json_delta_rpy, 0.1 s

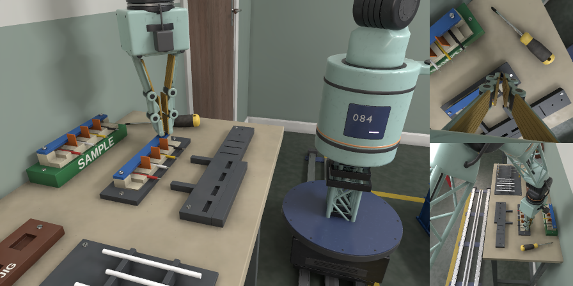R 596 -504 59, 0 0 -100, -73 68 0, 7. Base. Camera 1170 -202 336, -85 -27 -46, -29 96 -2

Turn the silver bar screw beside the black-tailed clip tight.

{"arm": {"position": {"x": 0.9, "y": -0.4, "z": -0.1}, "rotation": {"roll": -0.1, "pitch": -0.1, "yaw": -8.9}, "grip": 0.03}}
